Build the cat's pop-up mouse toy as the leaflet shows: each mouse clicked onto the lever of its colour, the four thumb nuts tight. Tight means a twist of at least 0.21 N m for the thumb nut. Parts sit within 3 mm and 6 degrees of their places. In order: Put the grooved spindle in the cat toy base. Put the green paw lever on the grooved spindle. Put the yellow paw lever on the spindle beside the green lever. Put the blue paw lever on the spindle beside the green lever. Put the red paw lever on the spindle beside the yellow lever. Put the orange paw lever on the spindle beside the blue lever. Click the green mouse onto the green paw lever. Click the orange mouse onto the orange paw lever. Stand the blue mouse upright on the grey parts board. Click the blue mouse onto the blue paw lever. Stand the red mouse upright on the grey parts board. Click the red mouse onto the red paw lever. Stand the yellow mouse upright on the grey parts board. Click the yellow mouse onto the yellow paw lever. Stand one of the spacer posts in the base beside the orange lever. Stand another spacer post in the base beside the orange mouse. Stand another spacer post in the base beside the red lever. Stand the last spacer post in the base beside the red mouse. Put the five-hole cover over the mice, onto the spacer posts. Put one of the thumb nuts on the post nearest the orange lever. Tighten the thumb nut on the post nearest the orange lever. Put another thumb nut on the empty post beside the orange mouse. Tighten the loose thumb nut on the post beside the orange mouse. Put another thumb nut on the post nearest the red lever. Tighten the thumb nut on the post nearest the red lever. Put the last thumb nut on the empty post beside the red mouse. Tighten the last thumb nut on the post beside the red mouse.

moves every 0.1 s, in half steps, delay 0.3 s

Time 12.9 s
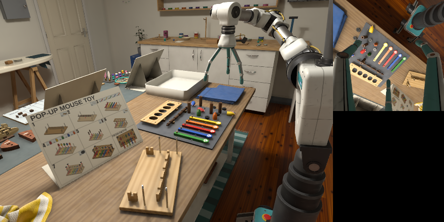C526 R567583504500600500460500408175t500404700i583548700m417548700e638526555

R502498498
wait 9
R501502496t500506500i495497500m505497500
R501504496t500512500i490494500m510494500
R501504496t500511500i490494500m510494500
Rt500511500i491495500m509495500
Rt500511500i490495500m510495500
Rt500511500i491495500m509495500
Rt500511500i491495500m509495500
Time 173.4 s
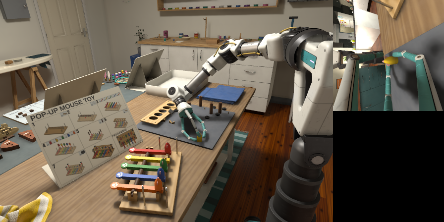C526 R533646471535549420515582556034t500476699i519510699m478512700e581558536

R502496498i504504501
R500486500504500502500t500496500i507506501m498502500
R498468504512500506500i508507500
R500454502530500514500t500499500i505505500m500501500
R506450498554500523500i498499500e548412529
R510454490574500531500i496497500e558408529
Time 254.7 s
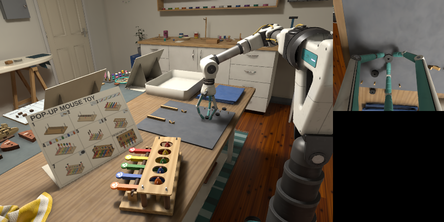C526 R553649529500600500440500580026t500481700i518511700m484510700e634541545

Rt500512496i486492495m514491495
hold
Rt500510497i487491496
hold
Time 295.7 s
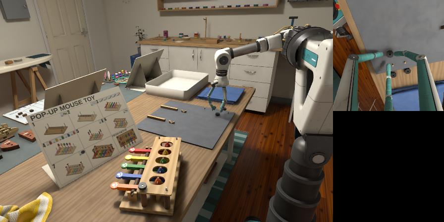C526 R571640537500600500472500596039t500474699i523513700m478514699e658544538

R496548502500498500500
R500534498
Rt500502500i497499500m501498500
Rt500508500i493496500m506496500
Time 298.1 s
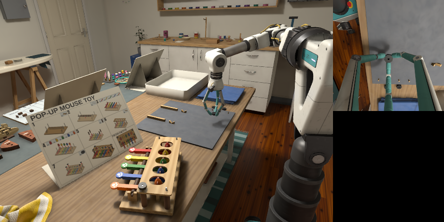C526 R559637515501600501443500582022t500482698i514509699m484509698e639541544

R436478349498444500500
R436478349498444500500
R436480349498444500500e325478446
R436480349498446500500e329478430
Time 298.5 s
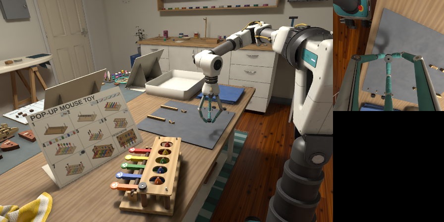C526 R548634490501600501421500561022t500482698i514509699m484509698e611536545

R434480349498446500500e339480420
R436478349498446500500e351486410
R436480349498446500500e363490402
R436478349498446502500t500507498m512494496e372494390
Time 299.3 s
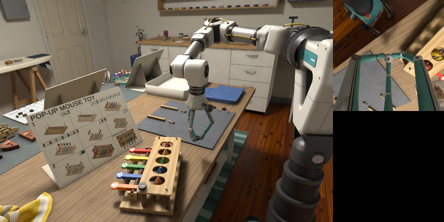C526 R525628441501600501400501502022t500482698i514509699m484509698e554529520

R436478349498446500500
R436480349498446502500
R436480349498446502500
R436482351498446502500
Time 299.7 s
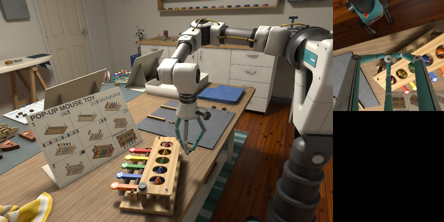C526 R514625416502600500404502471022t500482698i514508699m485509698e537529498

R438486355498448502500
R450500379498456502500
R463512410500466502500
R479512448
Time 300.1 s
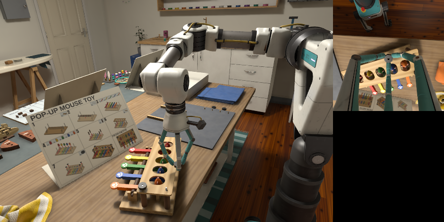C526 R502622389502600500420502440022t500482698i514508699m485509698e525532469

hold
R498502492498496502500
hold
hold
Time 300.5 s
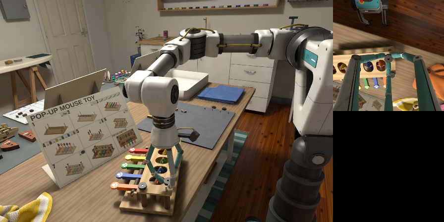C526 R496623375502600501432502427022t500482698i514508699m485509698e523535458

hold
R502500498500502502500
R500504498
R498508500e500498500
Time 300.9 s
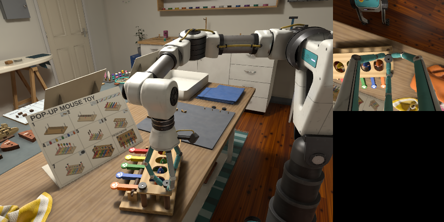C526 R495624374501600500434501425022t500482698i514508699m485509698e523535457

R496512500
R498512500
R500514498
R502514498
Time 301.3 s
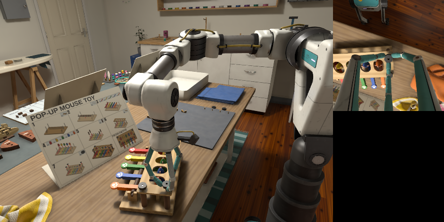C526 R495625374500600500433500426022t500482698i514508699m485509698e523535457

R502510498i487494495
R502506498
hold
hold
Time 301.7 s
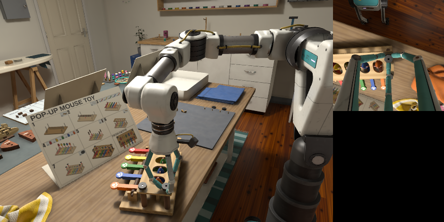C526 R495627374500600500433500426022t500482698i514508699m484509698e523536457

R502498498
hold
hold
Rm513493496
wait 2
R502500498500548500500t500508498i486494495m515492495
R502500498500598500500t500509498i485493495m516491494
R500500498500636500500i485493494
R500500498500648500500i484494494m516490494
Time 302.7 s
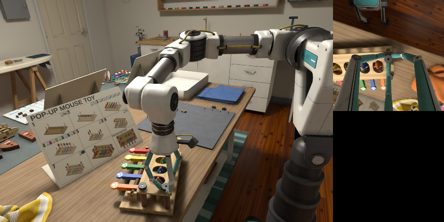C526 R495627374500600500433500426022t500482698i514508698m484509698e523536457

R500500498500652500500
R500500498500654500500
R500500498500656500500e500488496
R502500498500656502500
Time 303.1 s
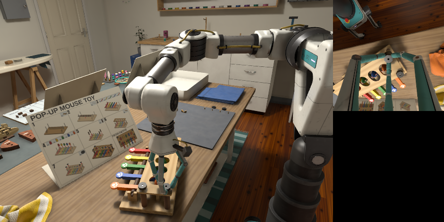C526 R495627374500600500402500480021t500483699i514507698m485510698e523535457

R502500498500654502500
R502500498500654500500
R500500498498654500500i483495494m515489494
R500500498498654500500
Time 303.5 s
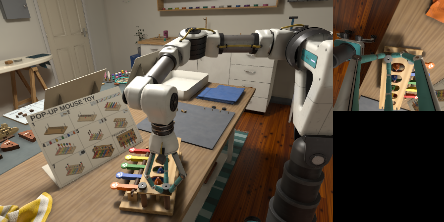C526 R494627374500600500422500563021t500483699i514507698m485510698e523533456

R502500498500654500500
R502500498500654500500e502482494
R502500498500656500500
R502500498500656500500
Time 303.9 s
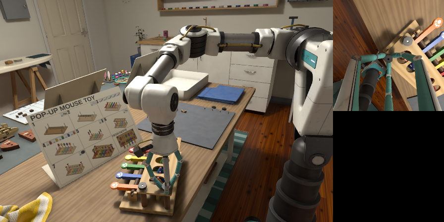C526 R494627374499600500499500600021t500483699i514508698m485509698e523532456

R502500498500654500500
R502500498500654500500
R502500498500654500500
R502500498500654500500
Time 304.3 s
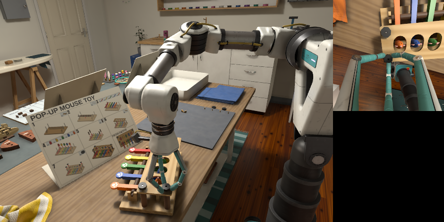C526 R494627375499600500577500564021t500483699i514508698m485509698e524529455

R502500498500654500500t500509497i483496494m515489494
R502500498500656500500e502480490
R502500496500656500500
R502500496500656500500
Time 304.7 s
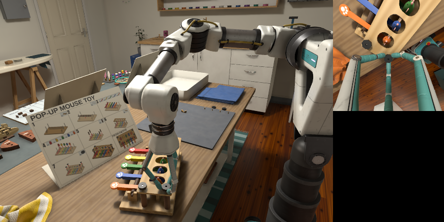C526 R494627375500600500598500482021t500483699i514508698m485509698e524526454

R502500496500654500500
R502500496500646500500t500507498i488497496m512492495
R502500498498604500500t500502500i496499499m504497499
R500500498500558500500t500499500i501500500m500501500
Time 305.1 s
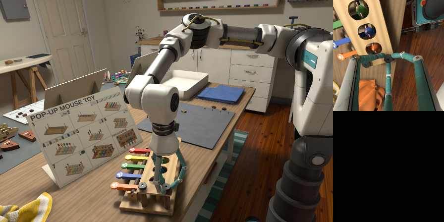C526 R495628375500600500549500413021t500483698i514508698m484509698e524522452

Rt500499500i501501500m499501500
R500500498500500500500t500498500i501502500m498500500
R500498498500454500500t500498500i501502500m498500500
R502496498500404500500t500498500i502502500m498501500
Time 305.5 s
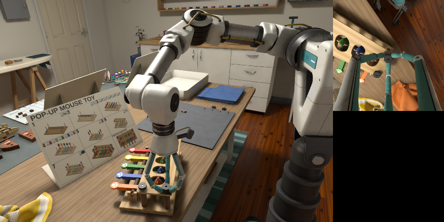C526 R495628374500600500486500401023t500481699i515508698m484510698e525519451

R502494498500366500500
R502494498500350500500t500498500i503502500m498501500
R500494498500346502500t500498501i503501501m498501501e496520508
R500496498500344502500t500498501i503501501
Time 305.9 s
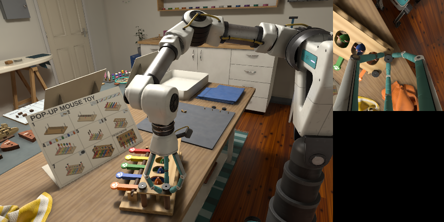C526 R495628374500600500505500400029t500479699i517510698m481510698e525521451

R500496498500344502500
R502498498502344500500t500499500
R502498498502344500500
R502498498502344500500
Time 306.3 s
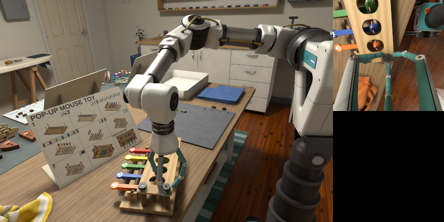C526 R494627374500600499579500439035t500476700i520512699m479512699e524524453

R502498498500344502500
R502500498500344502500
R502500498500344500500e500514506
R502498498500344500500
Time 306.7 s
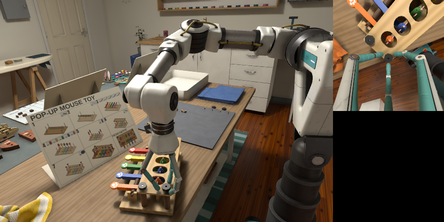C526 R494627374500600500597500523036t500475700i521512699m479512699e524528454

R502498498502344500500
R502500498500344500500
R500498498500344502500
R500498498500344500500
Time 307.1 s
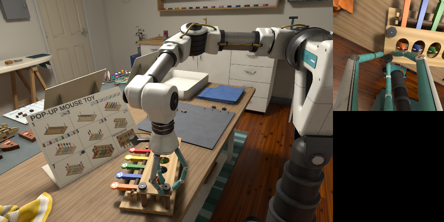C526 R494627374500600500544500590036t500475700i521512699m479512699e523530455

R502498498500344500500
R502498498502344500500
R502498498500344502500
R502498498500344502500
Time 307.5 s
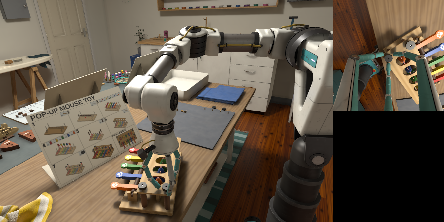C526 R494627374500600500458500591036t500475700i521512699m479512699e523533456

R502500498500344500500e500506502
R502500498502344500500
R502502498502344500500
R502500498502352500500t500503500i498499500m502499500
